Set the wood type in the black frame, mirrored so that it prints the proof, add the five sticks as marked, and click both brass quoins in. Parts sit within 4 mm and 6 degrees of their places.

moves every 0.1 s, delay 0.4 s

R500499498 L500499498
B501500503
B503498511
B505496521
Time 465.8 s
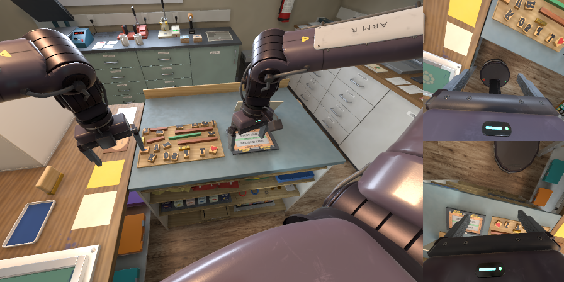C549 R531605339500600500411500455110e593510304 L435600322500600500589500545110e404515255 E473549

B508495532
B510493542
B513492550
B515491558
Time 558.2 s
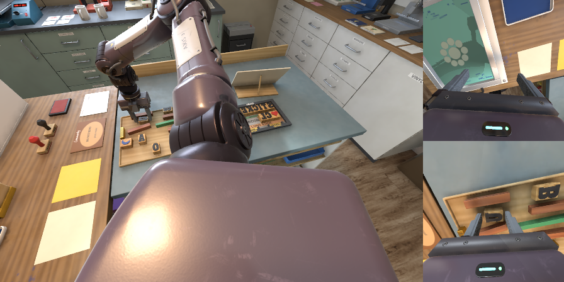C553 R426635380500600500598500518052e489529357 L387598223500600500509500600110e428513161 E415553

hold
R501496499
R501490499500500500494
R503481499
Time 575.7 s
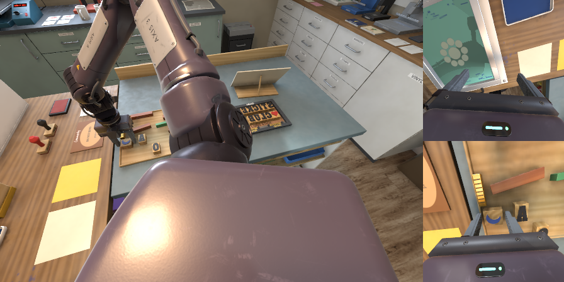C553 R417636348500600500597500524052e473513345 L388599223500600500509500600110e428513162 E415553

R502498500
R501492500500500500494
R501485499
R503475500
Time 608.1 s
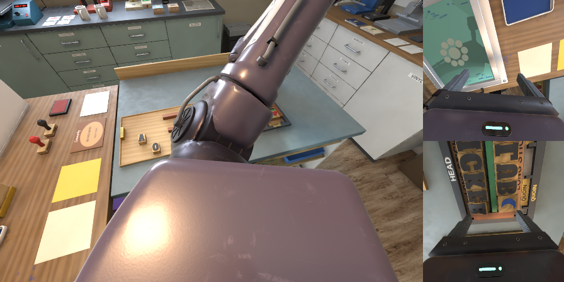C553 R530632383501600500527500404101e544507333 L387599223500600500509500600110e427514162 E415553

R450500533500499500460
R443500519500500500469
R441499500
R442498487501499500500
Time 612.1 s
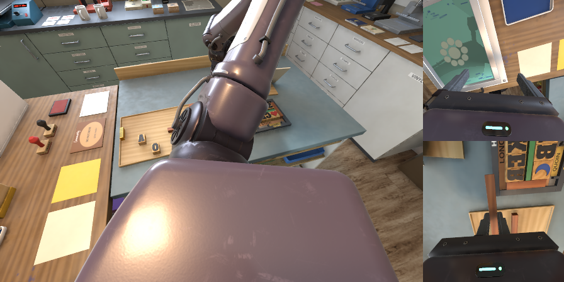C553 R513623400500600500528500404017e534508340 L387598223500600500509500600110e427514162 E415553

R557503507
R549507506
R529509504
R511509501
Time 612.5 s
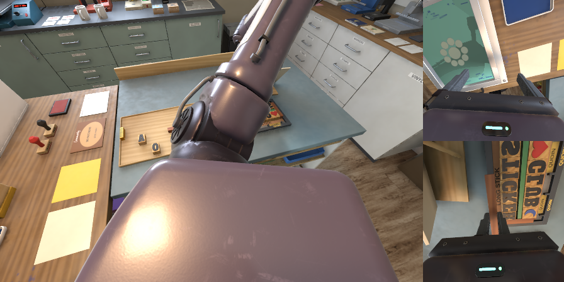C553 R540623404500600500528500404017e539509338 L387599223500600500509500600110e427514162 E415553

hold
hold
R500499499500501500500
hold
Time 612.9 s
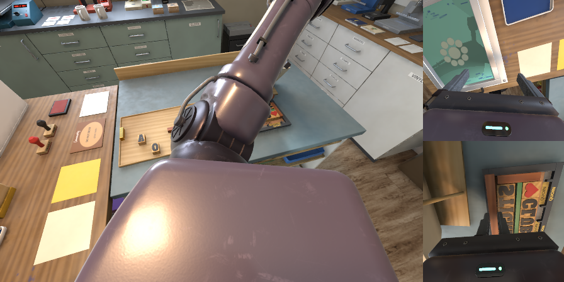C553 R556626406499600500528500404017e541514340 L387598223500600500509500600110e427514162 E415553

hold
R501503498
R501506498
R500508498
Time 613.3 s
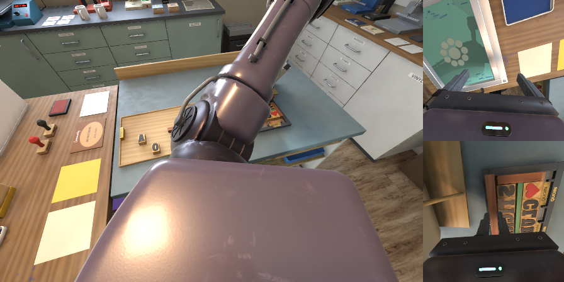C553 R557627406500600500527500404017e542515340 L387599223500600500509500600110e427514162 E415553

R501508497
R502506496
R502502496
R501499496501500499500
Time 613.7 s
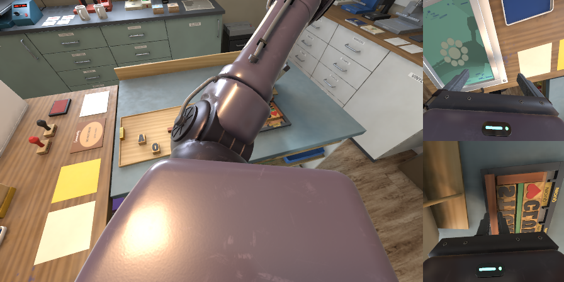C553 R557629406500600500527500404017e542516341 L387599223500600500509500600110e427514162 E415553

R501499497501500498500
R500500498501500498500
R499500498
R499499498
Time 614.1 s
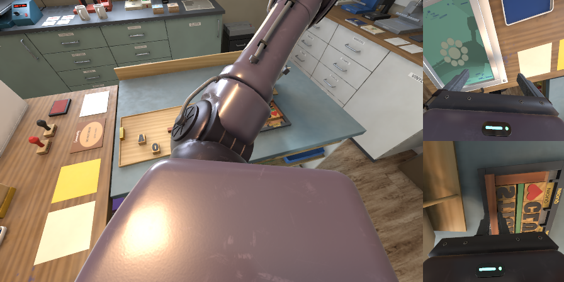C553 R557631405500600500527500404017e542517341 L387599223500600500509500600110e427514162 E415553

R499499498
hold
R500499499500500500510
R500499499500500500506
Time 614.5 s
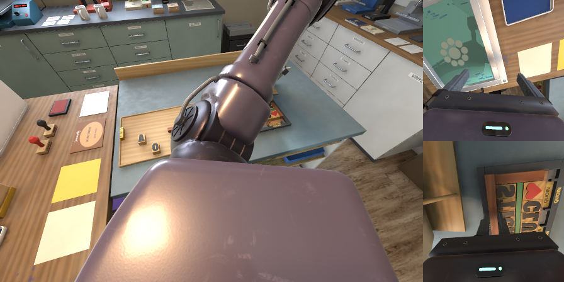C553 R557632405503600501527500404017e542516340 L387599223500600500509500600110e427514162 E415553

hold
hold
hold
hold
R501498499
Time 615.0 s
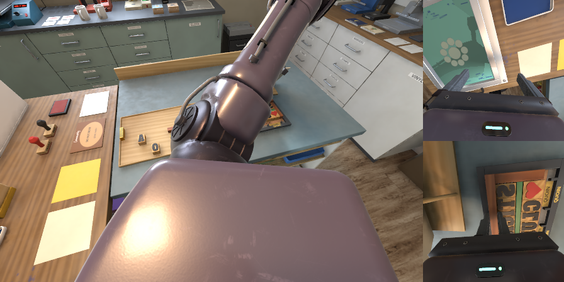C553 R556632404503600501527500404017e542516340 L387599223500600500509500600110e427514162 E415553

R501493499
R497488497500500500505
R482486491
R465486484500499501500
R453491481
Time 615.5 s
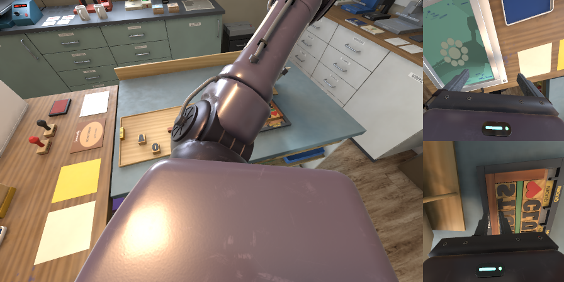C553 R556631404503600501527500404023e542516340 L387599223500600500509500600110e427514162 E415553

R448497479
R446500480
R445500482499500501500
R446499483
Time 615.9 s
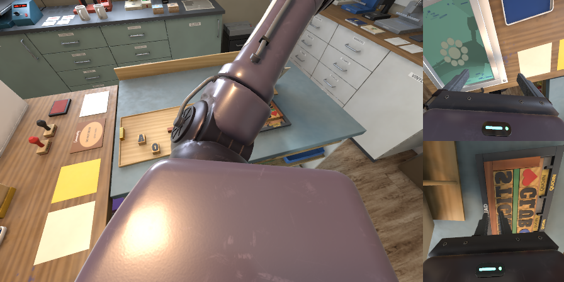C553 R548626401502600501528500404024e541510337 L387599223500600500509500600110e427514162 E415553

R446499481500499501500
R447499477500499501500
R449500474
R452502473499499501500
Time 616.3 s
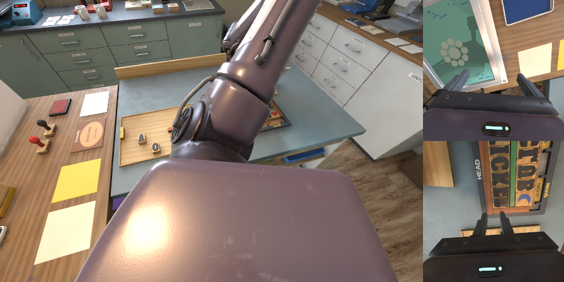C553 R524626393502600501528500404028e539506336 L387599223500600500509500600110e427514162 E415553

R459505475
R476508484500500501500
R492508493
R500505498
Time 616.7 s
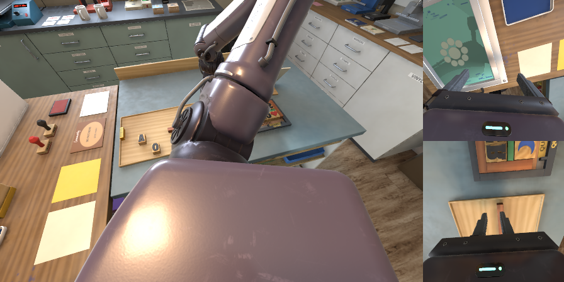C553 R500626384501600501529500404028e537506338 L387599223500600500509500600110e427514162 E415553

hold
hold
hold
R499501498
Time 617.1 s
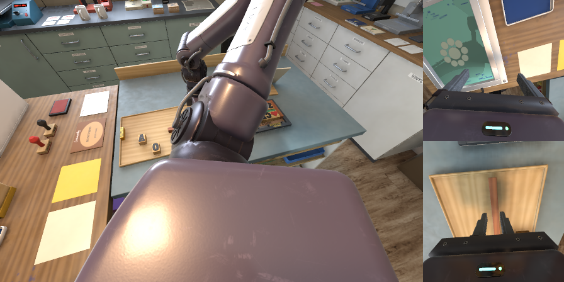C553 R489629377500600500529500404028e535509342 L387599223500600500509500600110e427514162 E415553

R499503497
R499506496
R500509496
R500510497
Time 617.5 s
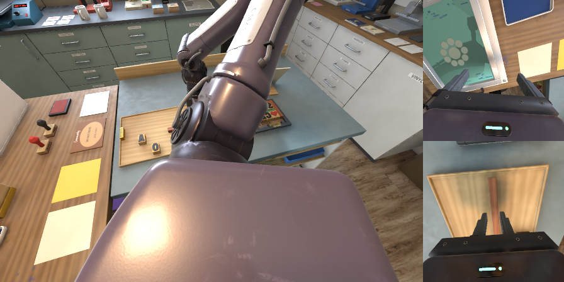C553 R488629377500600500529500404028e534510342 L387599223500600500509500600110e427514162 E415553

R501508499500500500481
R501504499
hold
hold
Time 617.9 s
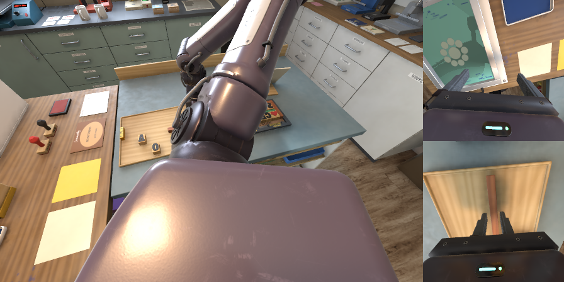C553 R488632376500600500529500404028e533511343 L387599223500600500509500600110e427514162 E415553

R501499499
hold
R501498499
R501493499
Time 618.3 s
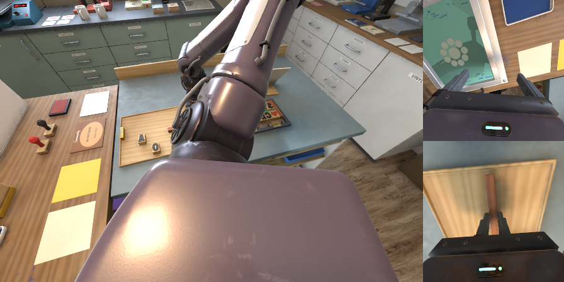C553 R488635376500600500529500404017e533512345 L387599223500600500509500600110e427514162 E415553

R501487499
R502477500
R504471503
R514476518
R525486533
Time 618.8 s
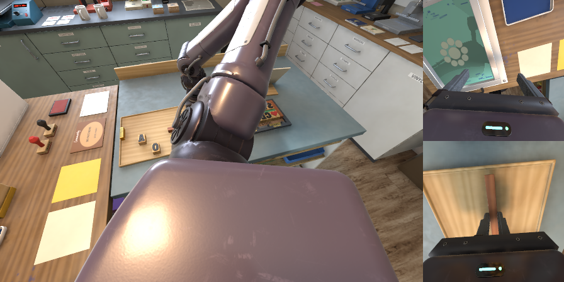C553 R488634376500600500529500404017e533512344 L387599223500600500509500600110e427514162 E415553

R533494541
R538498541
R543499536
R548499529501501500500
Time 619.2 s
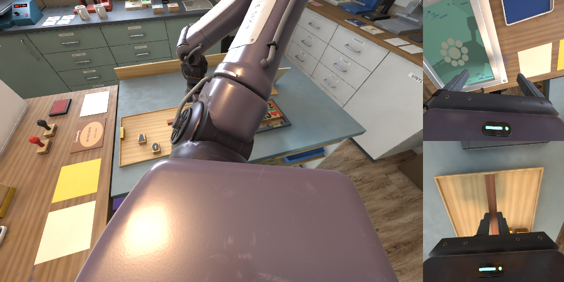C553 R490624379500600500530500404017e535507340 L387599223500600500509500600110e427514162 E415553

R552499518
R555499508
R555499494
R554498482500501500500
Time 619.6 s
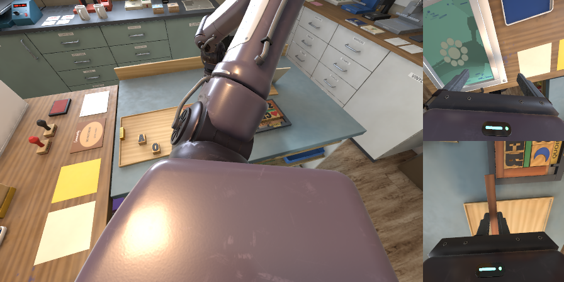C553 R506623397500600499529499404017e534508340 L387599223500600500509500600110e427514161 E415553

R550498472
R547499467
R542500467e503487483
R539500469e483480493
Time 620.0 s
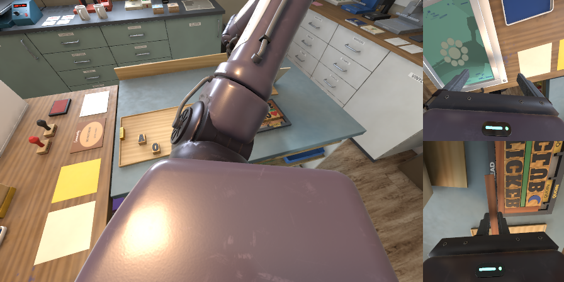C553 R530623401500600500529500404017e538507337 L387599223500600500509500600110e427514161 E415553

R537502470e480484500
R536505471500501500500e492494500
R528508479e499501502
R514509490e499504506
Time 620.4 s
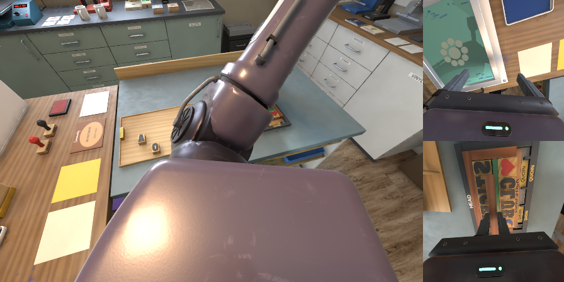C553 R550623388500600500528500404017e543502328 L387598223500600500509500600110e427514162 E415553

R504507497e498504507
R500503500
hold
hold
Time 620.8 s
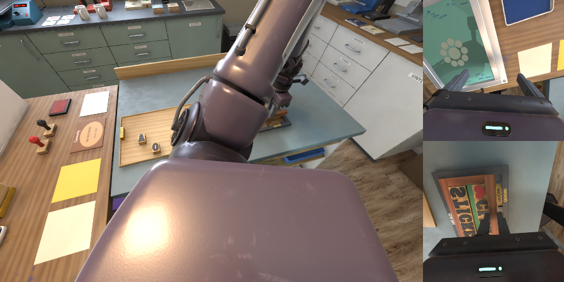C553 R565625377500600500527500404017e539498328 L387599223500600500509500600110e427514162 E415553

R501500498
R501503498
R500507499e497505508
R500509501e495506511
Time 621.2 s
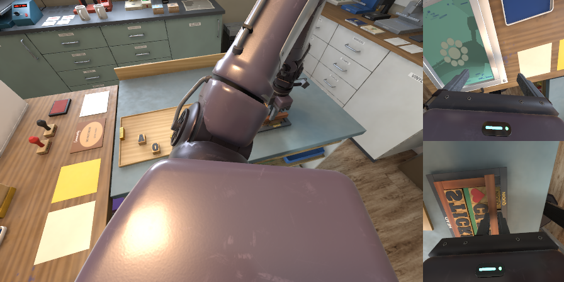C553 R565627376500600500527500404017e538500329 L387599223500600500509500600110e427514162 E415553

R500508502e496506510
R500504503e497504506
R500501502501500499500
R500500500501500498500
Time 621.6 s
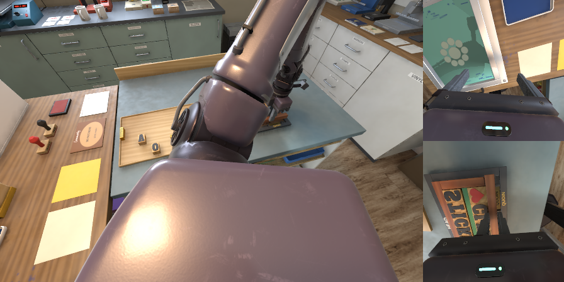C553 R565629376500600500527500404017e538501331 L387599223500600500509500600110e427514162 E415553

R499500500e492499505
R498500499e490499506
R497500499e492499504
hold
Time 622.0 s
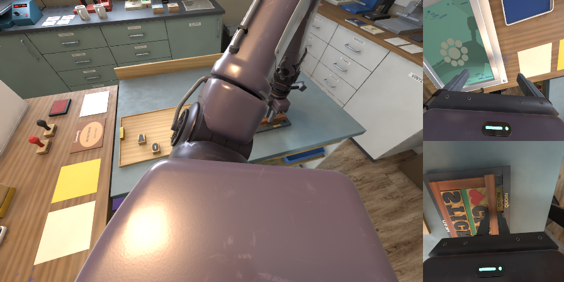C553 R565631377501600500527500404017e537502334 L387599223500600500509500600110e427514162 E415553

R500499500500500500510
R500499500501500500506
hold
hold
